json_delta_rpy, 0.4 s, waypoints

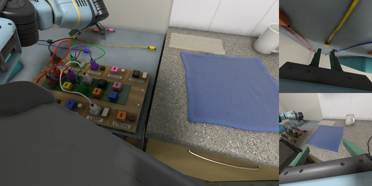R 413 -353 1101, 59 70 -40, 77 -64 1, 110. L 590 627 904, -19 79 -58, -97 -23 0, 29. Base. Head 28 55. Camera 190 34 1264, 51 27 -82, 47 -88 0

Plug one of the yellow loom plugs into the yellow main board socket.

{"right": {"position": {"x": 0.3, "y": 0.1, "z": -0.1}}, "left": {"position": {"x": -0.9, "y": 7.4, "z": -25.4}, "rotation": {"roll": 0.0, "pitch": -0.1, "yaw": 0.0}}, "base": {"forward": 0.0, "left": -0.1, "turn_left": 0.0}}
